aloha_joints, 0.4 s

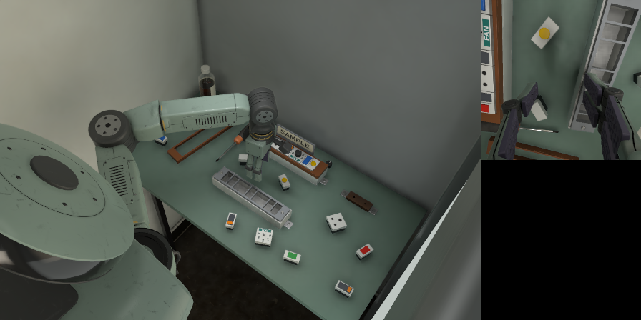R joints -64 98 87 106 82 91 35, 702 91 89, 0 1 -100, -98 -21 0, 62. Torso joints 605. Base. Camera 94 -374 1130, 45 40 -80, 65 -76 -1
[-1.123, 1.706, 1.511, 1.857, 1.429, 1.592, 0.619, 0.51, 0.605, 0.000, 0.000, 0.000]

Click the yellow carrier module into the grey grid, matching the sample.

[-0.990, 1.742, 1.544, 1.775, 1.399, 1.561, -0.017, 0.51, 0.605, 0.000, 0.000, 0.000]
